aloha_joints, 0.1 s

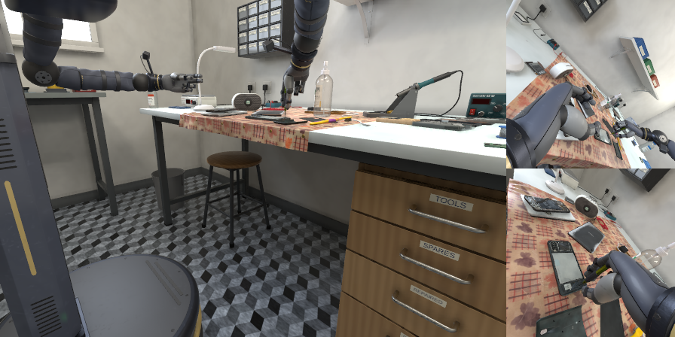R joints 61 43 -83 81 92 -31 -23, 596 -142 815, 4 16 -99, 64 75 14, 18, tips 15 31 125, 24 64 126, 6 63 126, -10 40 66, -21 39 59. L joints -17 27 6 103 121 -36 -4, 469 230 905, 29 -96 0, -96 -29 0, 35, tips 15 -22 124, 24 -72 125, 6 -72 125, -10 -40 66, -22 -39 59. Torso joints 704. Base. Camera -69 -724 856, 63 72 -29, 75 -66 0
[-0.290, 0.478, 0.112, 1.799, 2.113, -0.626, -0.065, 0.36, 0.015, -0.022, 0.124, 0.024, -0.072, 0.125, 0.006, -0.072, 0.125, -0.010, -0.040, 0.066, -0.022, -0.039, 0.059, 1.064, 0.749, -1.450, 1.411, 1.604, -0.547, -0.398, 0.18, 0.015, 0.031, 0.125, 0.024, 0.064, 0.126, 0.006, 0.063, 0.126, -0.010, 0.040, 0.066, -0.021, 0.039, 0.059, 0.704, 0.000, 0.000, 0.000]

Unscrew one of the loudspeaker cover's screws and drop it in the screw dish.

[-0.285, 0.483, 0.108, 1.799, 2.110, -0.620, -0.057, 0.36, 0.016, -0.022, 0.124, 0.024, -0.071, 0.125, 0.006, -0.072, 0.125, -0.010, -0.040, 0.066, -0.021, -0.039, 0.059, 1.060, 0.748, -1.479, 1.431, 1.469, -0.514, -0.210, 0.19, 0.015, 0.031, 0.125, 0.024, 0.064, 0.126, 0.006, 0.063, 0.126, -0.010, 0.040, 0.066, -0.021, 0.039, 0.059, 0.702, 0.000, 0.000, 0.000]
